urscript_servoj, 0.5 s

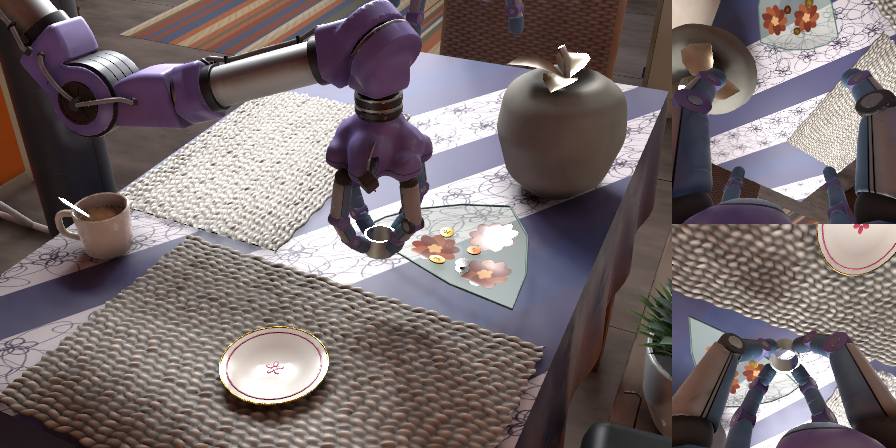R joints 35 11 72 61 -137 -88, 669 -364 105, 1 -1 -100, -72 69 -1, 36, tips 0 -27 179, 30 0 179, 0 29 179, -30 0 179. L joints 70 -23 37 46 -140 136, 737 -24 302, 0 0 -100, -46 -89 0, 195, tips 0 110 179, 110 0 179, 0 -110 179, -110 0 179. Camera 789 -1245 714, -17 81 -56, 98 18 -4
servoj([0.6196, 0.1999, 1.2634, 1.0731, -2.3975, -1.5327]) # right
rq_move(208) # right
set_thumb([0.000, -0.027, 0.179]) # right
set_index([0.030, 0.000, 0.179]) # right
set_middle([0.000, 0.029, 0.179]) # right
set_ring([-0.030, 0.000, 0.179]) # right
servoj([1.2247, -0.4078, 0.6508, 0.7962, -2.4376, 2.3684]) # left
rq_move(0) # left
set_thumb([0.000, 0.110, 0.179]) # left
set_index([0.110, 0.000, 0.179]) # left
set_middle([0.000, -0.110, 0.179]) # left
set_ring([-0.110, 0.000, 0.179]) # left

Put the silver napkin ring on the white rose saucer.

servoj([0.4596, 0.4686, 1.4205, 1.3688, -2.4298, -1.5167]) # right
rq_move(227) # right
set_thumb([0.000, -0.022, 0.177]) # right
set_index([0.024, 0.001, 0.176]) # right
set_middle([0.000, 0.022, 0.176]) # right
set_ring([-0.023, 0.000, 0.177]) # right
servoj([1.2258, -0.4082, 0.6489, 0.7950, -2.4375, 2.3686]) # left
